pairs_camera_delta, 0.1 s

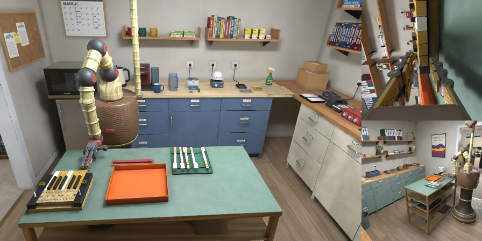R -531 264 1314, 10 51 -86, -2 86 51, 30. Base. Camera 853, 2 -91 -42

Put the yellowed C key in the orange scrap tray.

position x=+3 y=+9 z=-12 rotation rx=+0.1 ry=+0.0 rz=+0.1 | base forward=+0 left=+0 turn_left=+0.0
